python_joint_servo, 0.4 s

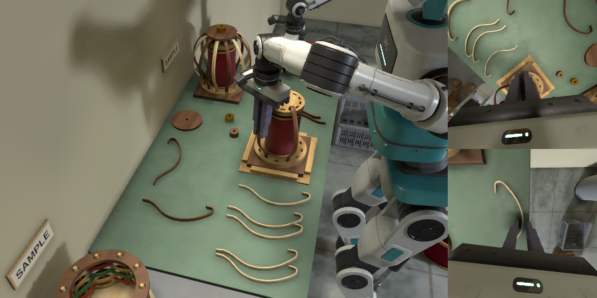R joints 95 86 -117 107 -96 69 39, 357 -464 15, 0 0 -100, -30 -95 0, 21. L joints 118 18 -120 101 -68 69 -58, 438 76 156, 3 4 -100, 78 -62 0, 11. Torso joints 365. Base. Camera 412 1019 958, 10 -73 -68, -99 -13 -1
right.servo_j([1.654, 1.496, -2.038, 1.860, -1.681, 1.203, 0.685])
right.gripper.move(0.021)
left.servo_j([2.068, 0.321, -2.097, 1.760, -1.181, 1.197, -1.005])
left.gripper.move(0.011)
torso.move(0.365)
base.move(0.000, 0.000, 0.000)

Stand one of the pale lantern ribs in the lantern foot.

right.gripper.move(0.000)
left.gripper.move(0.028)
